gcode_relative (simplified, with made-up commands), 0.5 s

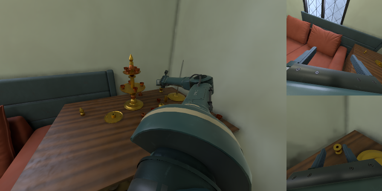R 253 -921 107, 30 -82 -48, -94 -34 0, 54. L 468 313 338, 86 -42 -29, -44 -90 0, 110. Base. Head -66 29. Camera 66 -83 443, 36 -80 -48, -91 -41 0

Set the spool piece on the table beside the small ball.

T1 G91 G1 X4.2 Y-29.8 Z-21.7 A-0.8 B-0.3 C-2.4 S54.9
